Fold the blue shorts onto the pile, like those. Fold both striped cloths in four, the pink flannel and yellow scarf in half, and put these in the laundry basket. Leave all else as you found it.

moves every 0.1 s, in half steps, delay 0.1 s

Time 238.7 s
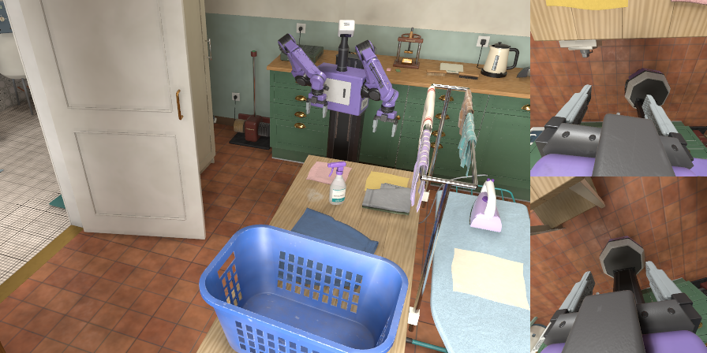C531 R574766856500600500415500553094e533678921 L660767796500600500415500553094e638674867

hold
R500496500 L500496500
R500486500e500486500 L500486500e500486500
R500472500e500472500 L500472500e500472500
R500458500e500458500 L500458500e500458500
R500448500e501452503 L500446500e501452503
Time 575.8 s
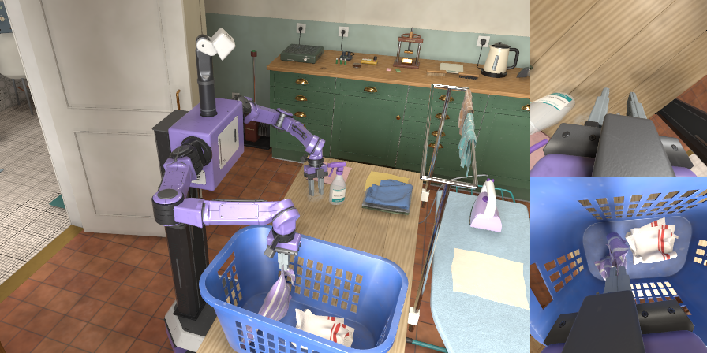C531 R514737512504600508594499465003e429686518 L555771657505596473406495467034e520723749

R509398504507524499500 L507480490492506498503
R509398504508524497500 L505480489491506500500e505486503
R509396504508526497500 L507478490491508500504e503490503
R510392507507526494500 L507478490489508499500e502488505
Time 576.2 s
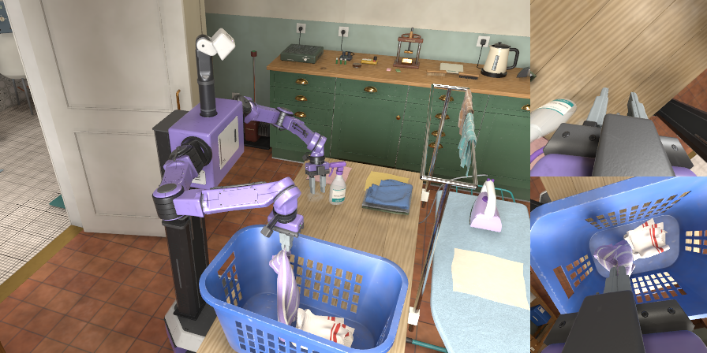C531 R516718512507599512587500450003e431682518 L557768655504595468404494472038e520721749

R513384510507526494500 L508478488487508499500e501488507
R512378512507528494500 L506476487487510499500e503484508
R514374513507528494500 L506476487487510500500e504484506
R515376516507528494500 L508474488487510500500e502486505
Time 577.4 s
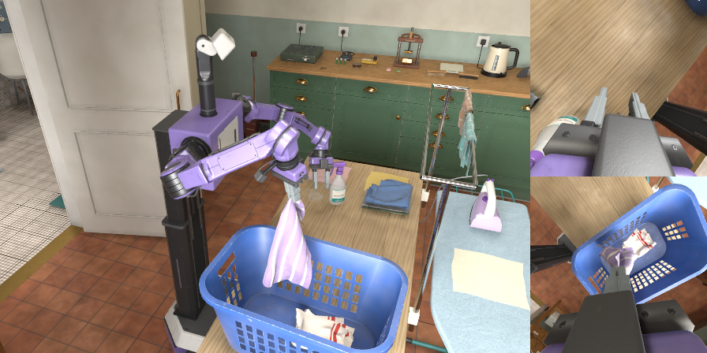C531 R521680517518597516568499427003e438667522 L559760651500589455402492483041e521717751

hold
hold
hold
hold
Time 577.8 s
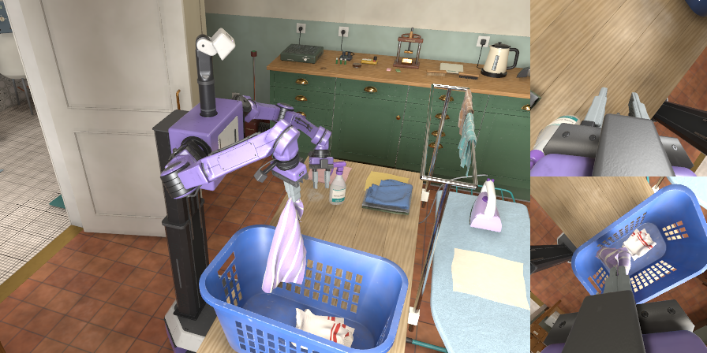C531 R521680517518597516568499427003e438667522 L559760651500589455402492483041e521717751

hold
hold
R507462510502510496500 L503488495496504500500
R514428517504522495500 L505478489491508500503
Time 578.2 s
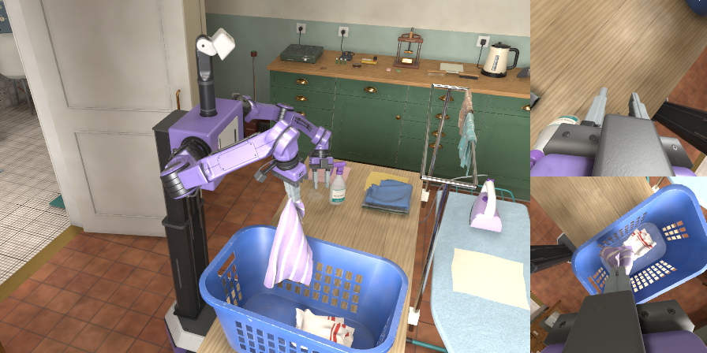C531 R521678517519597516567499425003e438666523 L559760651500589454402491483041e521717751

R519412526507528494500e523458522 L509470484487510499500
R521422532507530494500 L509470486486510498500
R524442538506530492500 L509470484485510500500
R529458542504532491500 L510468483485512500503e507486499
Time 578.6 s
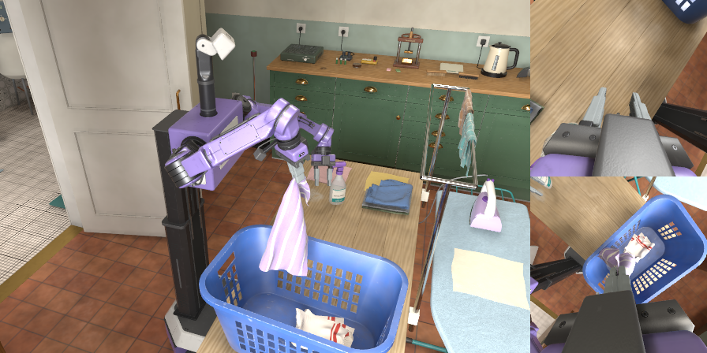C531 R524665522525596516554500416003e442660526 L561755648498585448401491490044e522716750

R535468553504534491500 L511466481483512499500e507486499
R541472565502536490500 L511466481483514499500e507486499
R545474580502536492500 L510466483482514501500
R549478589502536492500 L510464483482514501503
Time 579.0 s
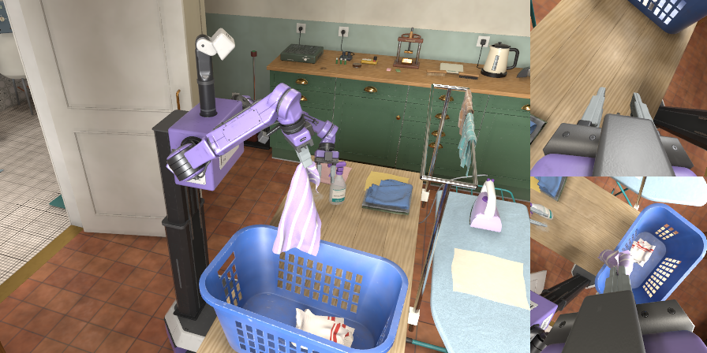C531 R531659532534594511533499406003e443656528 L563749645493579439400491499047e523714750

R550484591504534491500e525474522 L512462484480512500500
R549488589502534490500e526476525 L511464481483512499500e510490493
R547494585502532490500e526476525 L512464479483512499500e510488492
R544500582502530492500e526474530 L512462479483512499504e512494488
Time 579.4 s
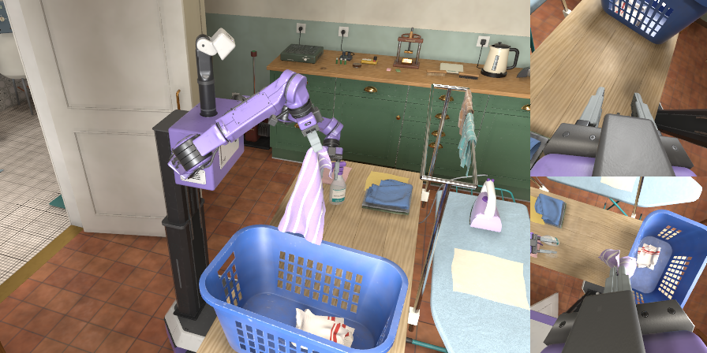C531 R540656549540592504511499401003e447651533 L565742641488572431401491508050e524714748

R542516581501528494500e527478528 L511462481481514498500
R542530581501526494500 L511462481481514498500
R541544578501526494500 L511462481483512499500
R539554573501526494500 L511464481482512501503
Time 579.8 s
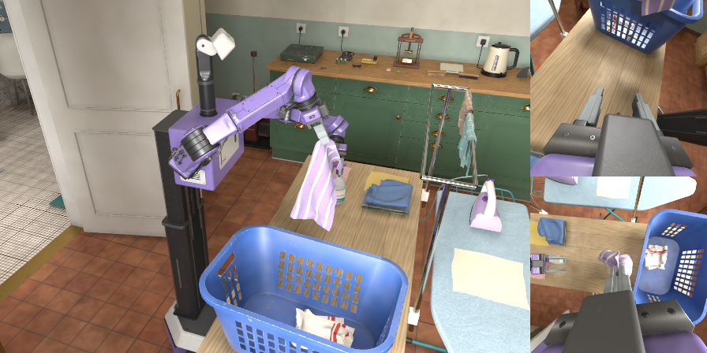C531 R548659564544590496492500400003e453646538 L567735638482563425402494518054e527713746

R533560562500524496500 L510466483483512499500e512496484
R527562552500522496500 L508470484483512499500e511494485
R522566543500518496500e524504511 L509472486487510499500
R518568537500514496500e522508506 L507476485489508499500
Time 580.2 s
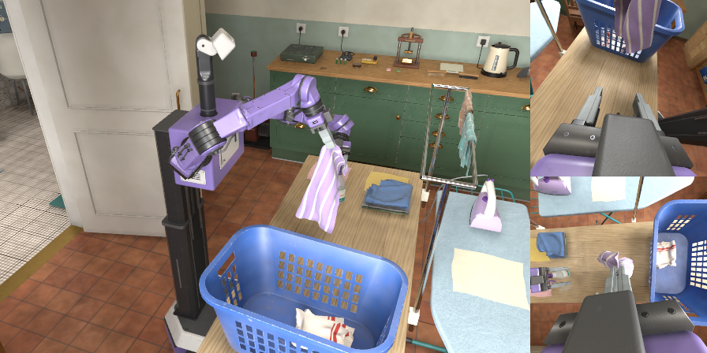C531 R555672577546588488476500403003e459644543 L569728634476554420404497527057e529713742

R515576529500510496500e520512500 L506478487489508499500
R513582524499510497500e518512499 L506480487489508499503e508494488
R510590518499510497500 L506482492491506500500
R507588514499508497500 L505484494491506500500
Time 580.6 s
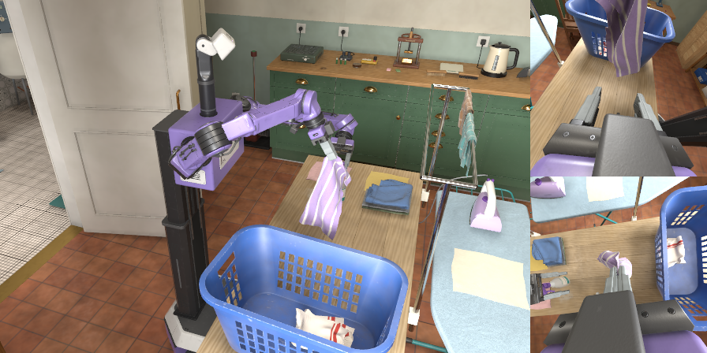C531 R558687581546587484469500405003e462646544 L570724632472549418405499532060e531712739

R503562508 L502490496
R500528504501502498500
hold
hold
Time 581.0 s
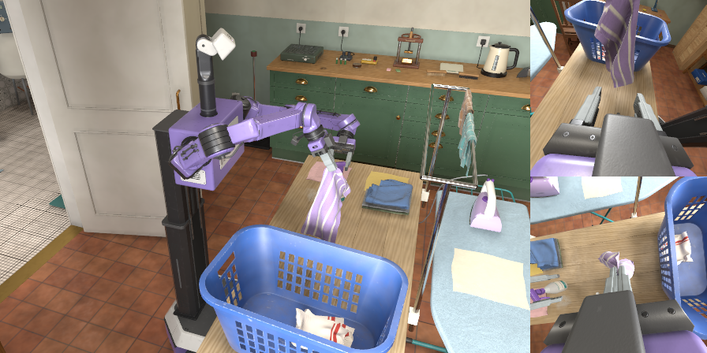C531 R558696583547587483466500406003e464647544 L570723631470547417406500534060e531712738

L500500500
hold
hold
hold
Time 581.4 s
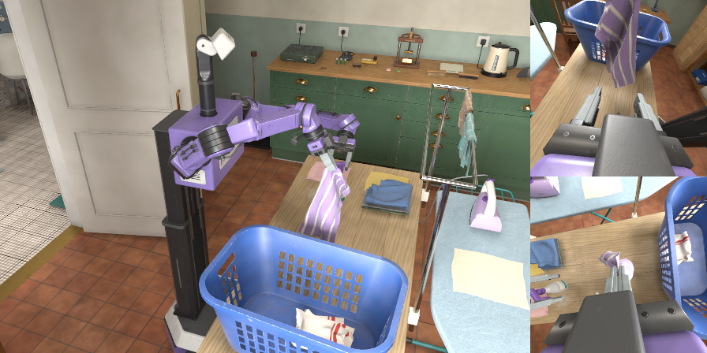C531 R558695583547587483467500406003e463647544 L571723631470547417406500533060e531712738

hold
hold
hold
hold
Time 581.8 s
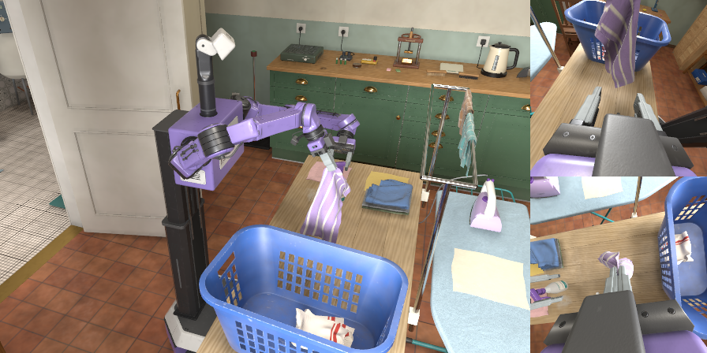C531 R558695583547587484467500406003e463647544 L570723631470547417406500533060e531712738

hold
hold
hold
hold
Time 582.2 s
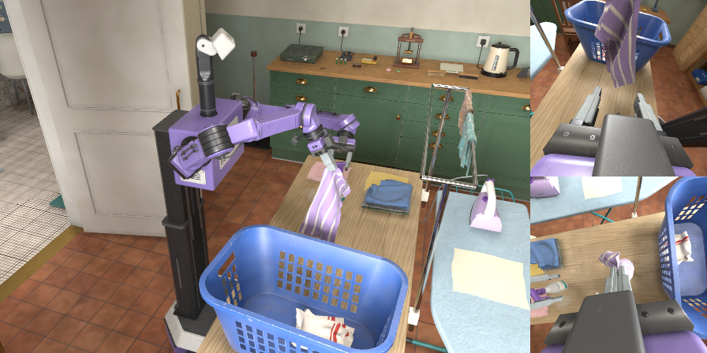C531 R558695583547587484467500406003e463647544 L571723631470547417406500533060e531712738

hold
hold
hold
hold
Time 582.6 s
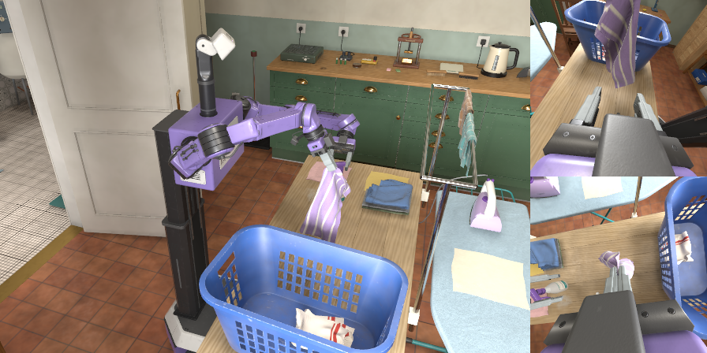C531 R558695583547587484467500406003e463647544 L571723631470547417406500533060e531712738

hold
hold
hold
hold
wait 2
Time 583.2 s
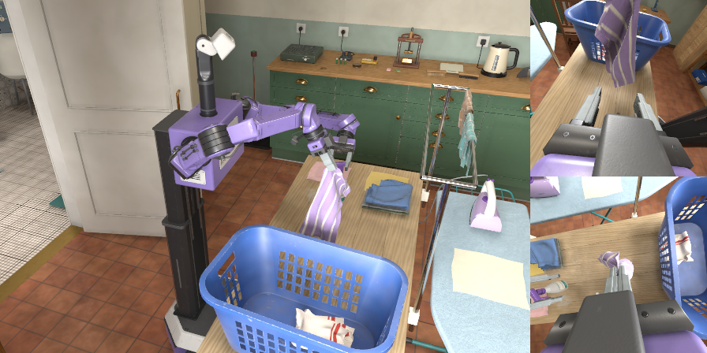C531 R558695583547587484467500406003e463647544 L571723631470547417406500533060e531712738

hold
hold
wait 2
R500500500500492500500 L496494494502498501497
R500500500500484500500 L492488488505494503500
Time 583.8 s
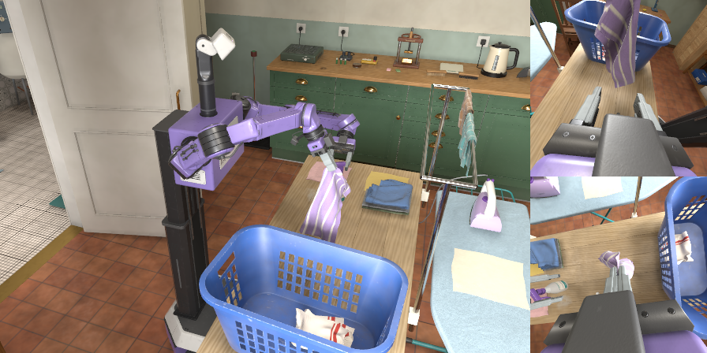C531 R558695583547587484467500406003e463647544 L571723631470547417406500533060e531712738

R499500497500478500500 L490484482507492503500
R499500497500476500500e496524476 L490482480506492505496
R499500497500474500500 L490482480506492505500
R500500500500472500500 L490482480508490506497
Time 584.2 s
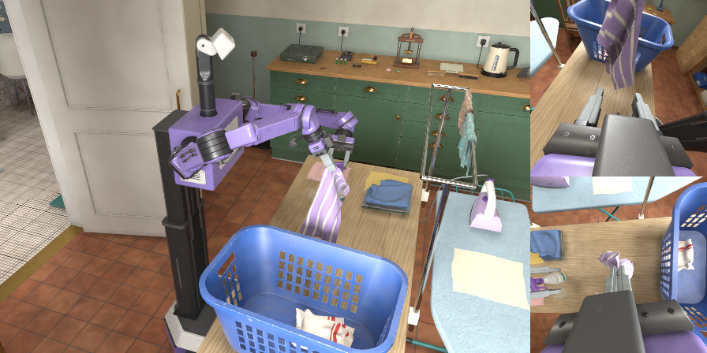C531 R558695582549587491483500402003e462651539 L569719628473550418404495528053e532710737

R500500500500470500500 L490480478508490506500
R499500502500468500500 L489478477508490506497
R500498500500468500500 L487478476509488504500
R500498500500466500500 L488476474511488505496
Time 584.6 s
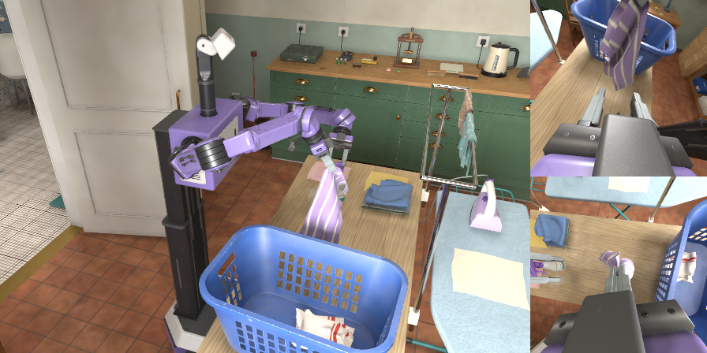C531 R558695583550587501503500400003e461655536 L567716623477554419403490521047e534706736

R500498500500466500500 L488476474510488507500e510484483
R500500500500466500500e498530481 L488476474510488507497
R500500500500466500500 L488476474510488507500
R500502500500466500500 L488476474510488507497
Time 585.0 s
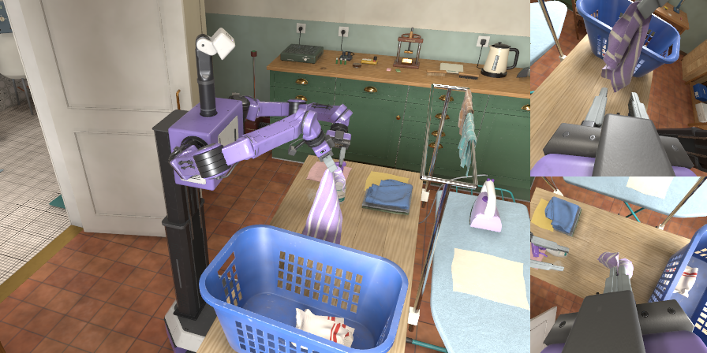C531 R558695582549587511522500402003e461658533 L565712619481558421402486513040e535704733

R500500500501466498500 L488476474508488506500
R500500500501468498500 L487478476508490506500
R500500500500470500500 L488478479509490504500
R500500500500470500500 L490480480509490504495
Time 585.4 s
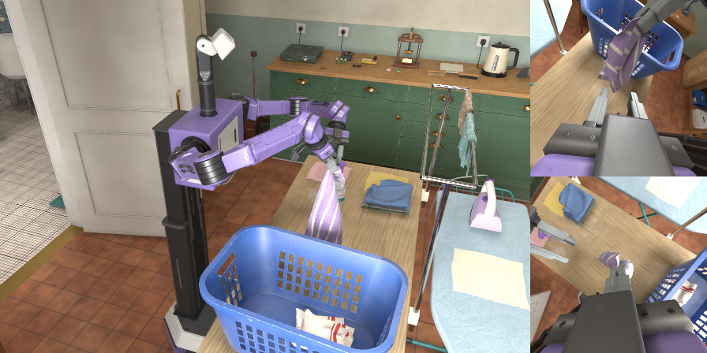C531 R558695582545586522545500411003e461663531 L562707614484562423402481504037e538698729

R500500500500472500500 L491482481508490506500
R500498500500474500500 L491484481506490505500
R500500500500476500500 L490482482506492505500
R499498502500478500500 L490484484507494503500
